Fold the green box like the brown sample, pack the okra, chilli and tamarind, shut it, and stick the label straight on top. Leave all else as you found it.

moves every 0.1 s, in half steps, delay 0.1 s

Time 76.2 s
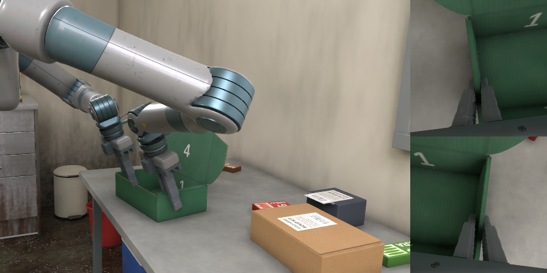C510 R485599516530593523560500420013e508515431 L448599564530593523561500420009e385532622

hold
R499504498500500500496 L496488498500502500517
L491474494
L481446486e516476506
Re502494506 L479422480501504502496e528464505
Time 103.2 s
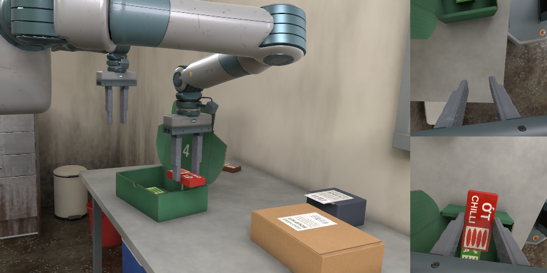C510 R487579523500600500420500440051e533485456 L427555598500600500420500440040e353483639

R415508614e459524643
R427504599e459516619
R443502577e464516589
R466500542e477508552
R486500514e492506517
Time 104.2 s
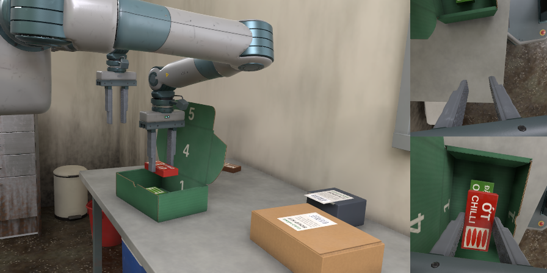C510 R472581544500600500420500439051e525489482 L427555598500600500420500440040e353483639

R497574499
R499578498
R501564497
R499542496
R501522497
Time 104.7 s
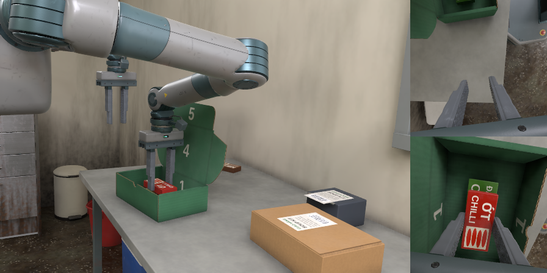C510 R471596544500600500420500439051e523500483 L427555598500600500420500440040e353483639

R498514497500500500517
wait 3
R501498497
hold
hold
L517520518492484484520
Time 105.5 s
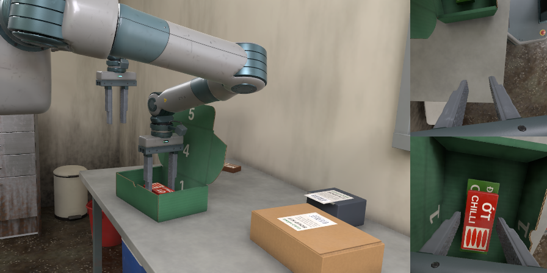C510 R471598544500600500420500439068e522501483 L427555598500600500420500440040e353483639

L536544539481466465540
L552570564467448447540
L563580580457440440536
L575576594458434444500e415540480
L587564598464430454500
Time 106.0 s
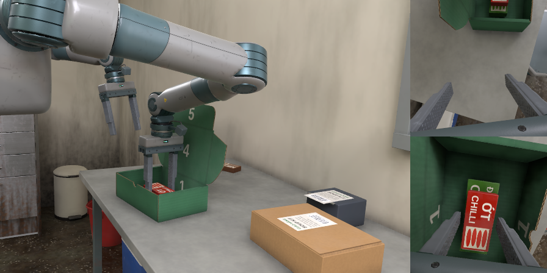C510 R471598544500600500420500439068e522501483 L437568610533593484445505417112e331492636

L602540595478426474500
L613522590490424492500
L621506587498424501500
L623500586504422502503
L623496586506422501500
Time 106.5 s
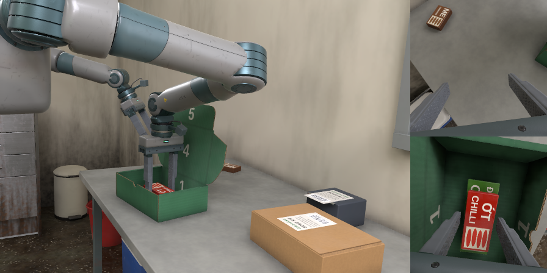C510 R471598544500600500420500439068e522501483 L461576632551586498500498400112e346499637

L622494585508422497500e640530493
L625494582507424493500e643530484
L628496573508428487500e648534473
L635496551508438487500e655532461
L641496524506448491500e669528447
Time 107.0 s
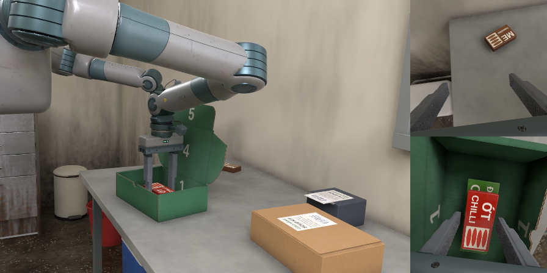C510 R471598544500600500420500439068e522501483 L490576651546583531555500417115e378506633

L646494496506460494500e675518434
L647498479503468498500
L640516471503476498500
L621540472503480498500
L579562478503486498500
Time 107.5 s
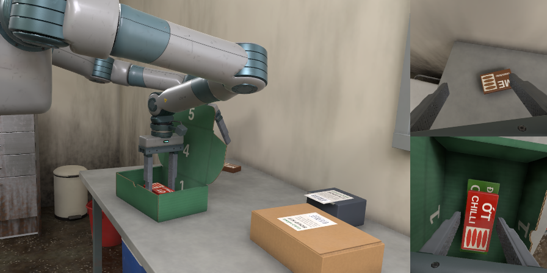C510 R471598544500600500420500439068e522501483 L522578650538582544576500435115e415510615

L537568487
L508548494
hold
L499504498
hold
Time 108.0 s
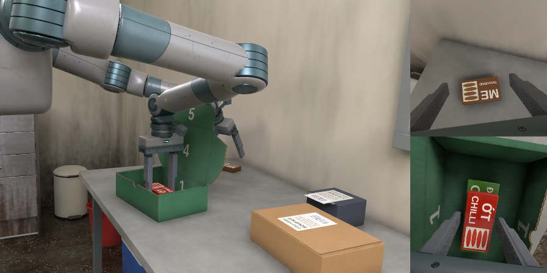C510 R471598544500600500420500439068e522501483 L530589648536581546579500438115e422515608

hold
L498518497500500500497
L496540498
L496558498500500500497
L497558499
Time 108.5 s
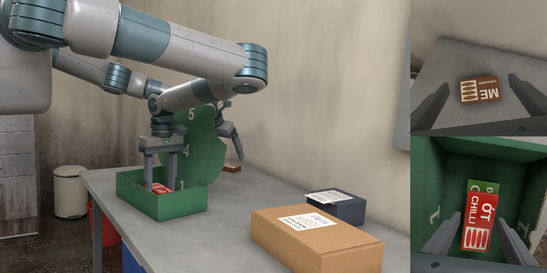C510 R471598544500600500420500439068e522501483 L530594648536581546579500438109e424519605

L496550498500500500497e523520466
L498536497
L496518498500500500497
L498506497
L497498499500500500497
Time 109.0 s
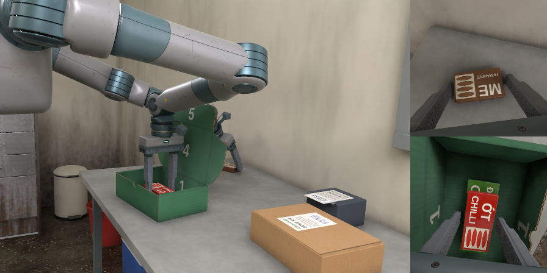C510 R471598544500600500420500439068e522501483 L530604648536581546579500438103e426522601

hold
L496496498502500499497
hold
L496496498500500500497
hold
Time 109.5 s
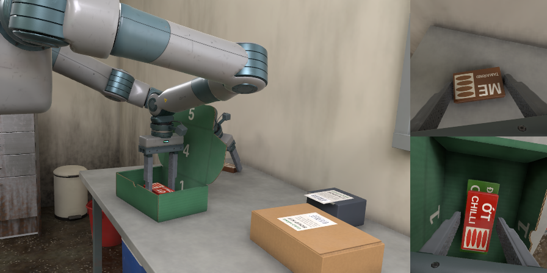C510 R471598544500600500420500439068e522501483 L530604648536581546579500438094e426522601

L498496497500500500497
hold
L496498498500500500497
hold
L497496499500500500497
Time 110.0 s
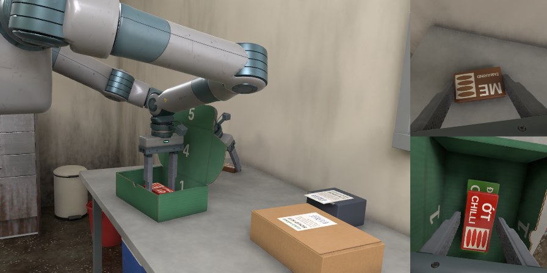C510 R471598544500600500420500439068e522501483 L530604648536581546579500438090e426522601

hold
hold
L498496497
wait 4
L495494496
hold
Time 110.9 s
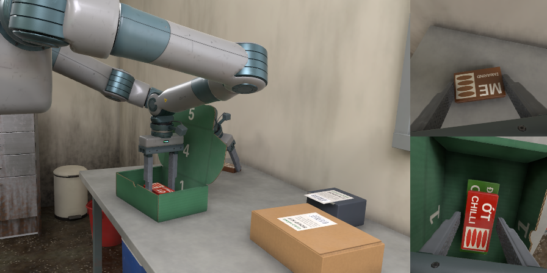C510 R471598544500600500420500439068e522501483 L530604648536581546579500438089e426522601

L496494498
hold
hold
R499462498 L498462497
R501424494500498500497 L498424497
R511388481502488499500e521418481 L493384497
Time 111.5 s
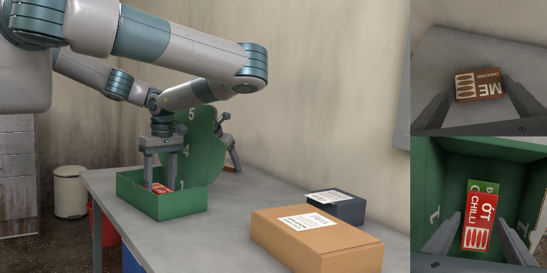C510 R471595544499600500420500439068e523497482 L530600648536581546579500438089e424519604

R520382458500474500497e530410458 L484370494e472440552
R537402429500456500500 L457386483500504500500e448448566
R550436406498442501497 L429416473500506500500e423464571
R562460388497430499500 L398452463498510501500e396484575
R570466378499422498497 L377476457498510501500e387496568
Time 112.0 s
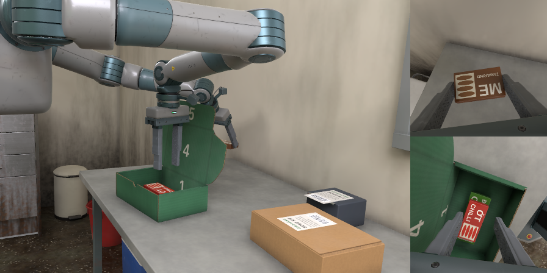C510 R479574531500600501442500419060e531480465 L521577645537581546577500436089e409509620

R573468372499416498500 L361494451498512501500e375504562
R574468366500414500497 L357500449498512501500e376506552
R574470366498414501500 L356500447498512501500e378502544
R577470367497414499497 L357500449498512501500e379500535
R588468391497420499500 L357502449498512501500e379498528
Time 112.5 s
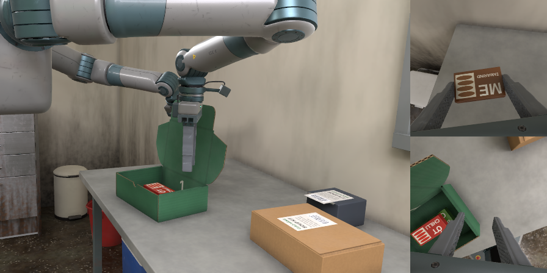C510 R496567501499600501505501400051e534472425 L491575634542581542571500429089e379509632

R607466426499430498497 L358502450498512501500e379496521
R620466482499450498500 L357502449498512501500e380492515
R625470536499474498497 L358502450498512501500e379490509
R625472575 L372504456498512501500e391488503
R623472591499498498497 L395504465500510500500
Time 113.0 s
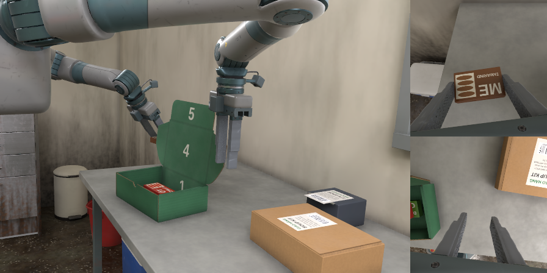C510 R522560494499600501545501411045e532467414 L459575622546581537564500423089e351508636

R610474585499500498500 L427502474
R590480570 L463500484
R559488545 L487498492
R530492523
hold
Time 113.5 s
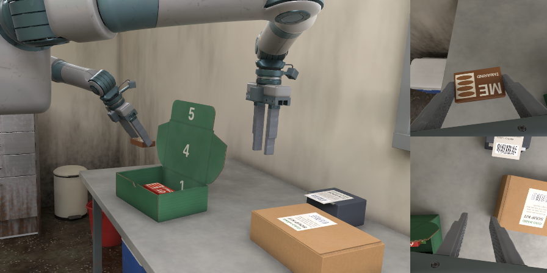C510 R543555510499600500545500411042e534467427 L448575618547581536561500421089e343507635

hold
hold
hold
R499500498
hold
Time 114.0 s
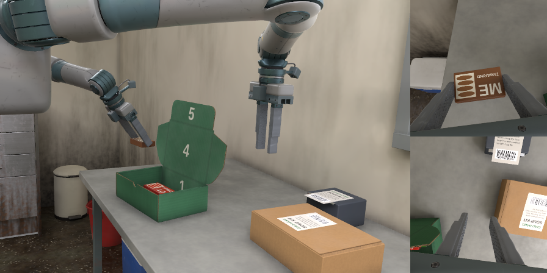C510 R543555510500600500545500411042e534467428 L447575618547581536561500421089e343507635

R497502499 L500500500
hold
hold
R499498498
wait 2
B499500500
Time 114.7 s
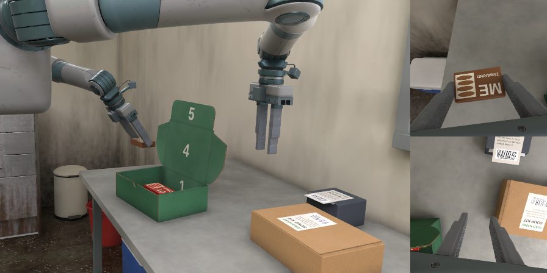C510 R543555510500600500545500411042e534467428 L448576619547581536561500421089e343507635

B490500500
B475499500
B460498499
B451498499
L493492493 B448499499
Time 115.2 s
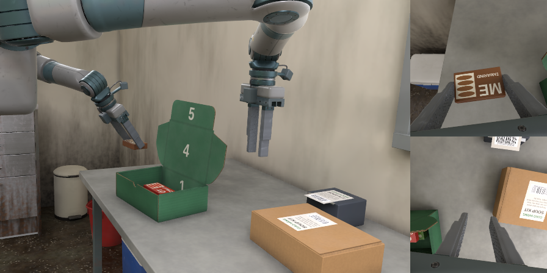C510 R531555500500600500545500411042e522467417 L436575609547581536561500421089e331507625

B451499499
B461499499
B477499500
hold
hold
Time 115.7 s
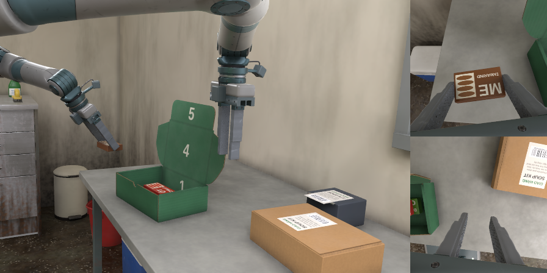C510 R517555488500600501545500411042e508467407 L422575597547581536561500421089e318507614

hold
hold
hold
hold
hold
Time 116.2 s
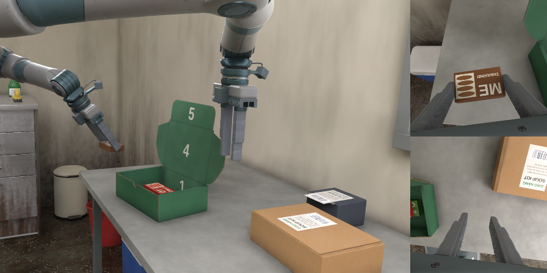C510 R518555489500600500545500411042e509467406 L423575598547581536561500421089e318507615

hold
hold
hold
hold
L522496471
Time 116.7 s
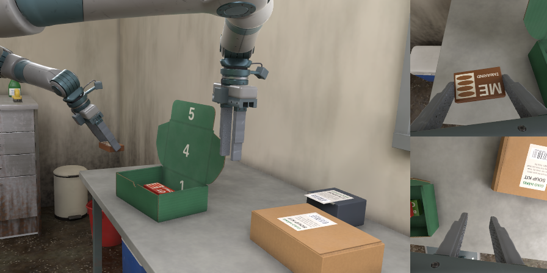C510 R518555489500600500545500411042e508467407 L423576598547581536561500421089e318507615

L548496442
L576496413
L590494397e648544480
L597496387e662542469
L600498383e666540456
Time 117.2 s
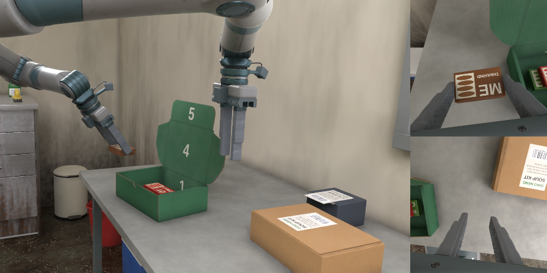C510 R518556489500600500545500411042e509467407 L440575580547581536561500421089e345516612

L598502384e659542442
L598506384e651542430
L597510387e641536423
L594512389e630530418
L581510405e606522424
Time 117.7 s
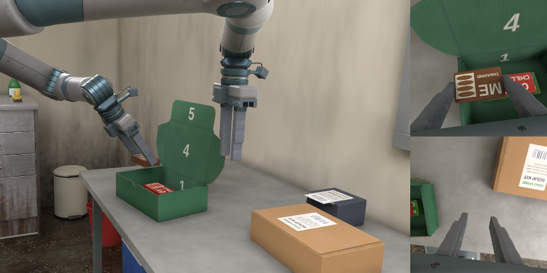C510 R518556489500600500545500411042e508467407 L463578554546581536561500421089e379524596

L563506424e579516438
L535504455
L514500481
hold
hold
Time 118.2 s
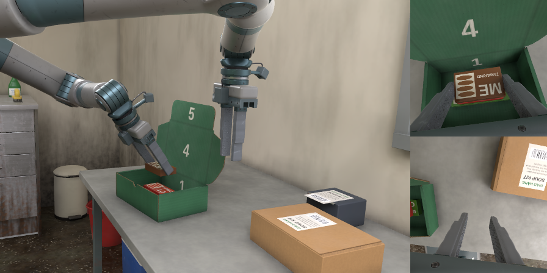C510 R518555489500600500545500411042e508467407 L472579543547581536561500421089e390527587

hold
hold
hold
L496498501
L494496502
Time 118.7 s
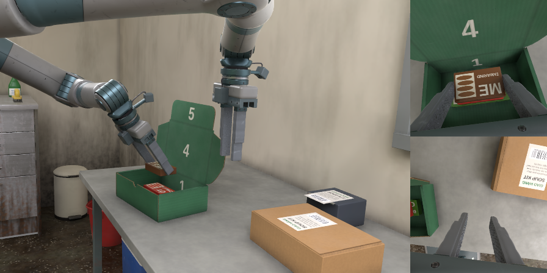C510 R518556489500600500545500411042e508467407 L472579543547581536561500421089e390527588

hold
hold
L497498499
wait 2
L497514499
L498530501500502500500
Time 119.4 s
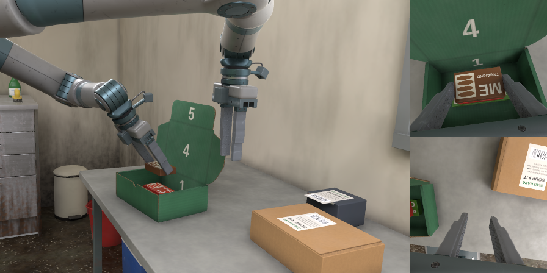C510 R518555489500600500545500411042e508467407 L471579544547581536561500421089e389527588

L498546501
L497550502
L497544499
L496534501e495512496
L497518499
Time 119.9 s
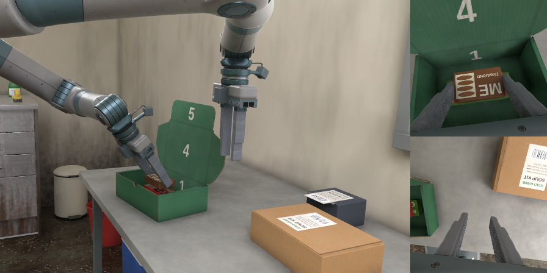C510 R518556489500600500545500411042e508467407 L471590544547581535560500420089e387532586

L497512499500500500517
hold
hold
hold
L497494499
L497468499
